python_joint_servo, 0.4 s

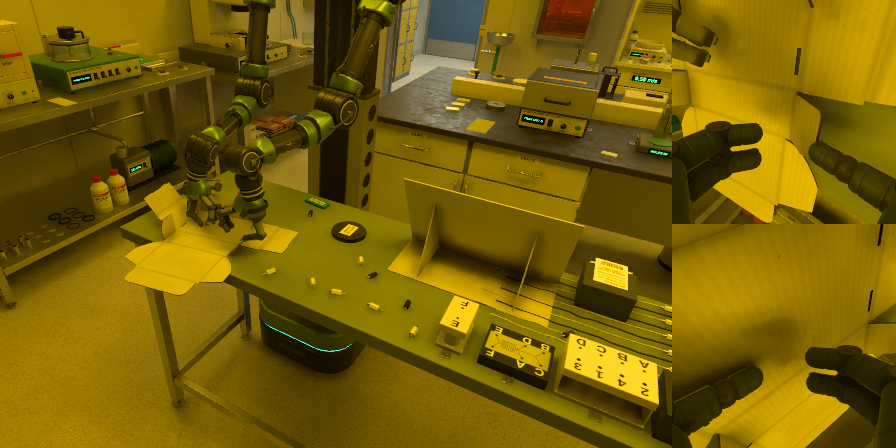R joints -12 7 75 -15 -73 -65, 551 -92 865, 28 46 -84, 1 87 48, 32, tips 0 -25 127, 12 25 130, -12 25 130. L joints -13 23 62 -12 -91 -64, 593 64 911, 10 -45 -89, -18 87 -46, 36, tips 0 28 129, 12 -25 130, -12 -25 130. Torso joints 794. Base. Camera 1391 813 1608, -75 -41 -52, -50 87 4
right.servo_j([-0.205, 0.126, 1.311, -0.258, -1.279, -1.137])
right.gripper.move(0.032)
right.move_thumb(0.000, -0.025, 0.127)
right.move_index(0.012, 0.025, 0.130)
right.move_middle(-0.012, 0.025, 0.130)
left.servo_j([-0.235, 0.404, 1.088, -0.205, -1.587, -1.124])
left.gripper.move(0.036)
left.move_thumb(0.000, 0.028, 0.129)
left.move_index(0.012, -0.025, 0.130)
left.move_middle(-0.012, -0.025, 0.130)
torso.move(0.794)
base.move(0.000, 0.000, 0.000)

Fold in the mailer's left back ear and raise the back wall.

right.servo_j([-0.199, 0.128, 1.269, -0.238, -1.247, -1.140])
right.gripper.move(0.056)
right.move_thumb(0.000, -0.049, 0.135)
right.move_index(0.012, 0.025, 0.131)
right.move_middle(-0.012, 0.025, 0.131)
left.servo_j([-0.346, 0.546, 0.805, -0.179, -1.465, -0.993])
left.gripper.move(0.028)
left.move_thumb(0.000, 0.020, 0.129)
left.move_index(0.012, -0.025, 0.131)
left.move_middle(-0.012, -0.025, 0.131)
torso.move(0.792)
base.move(0.000, 0.000, -0.001)
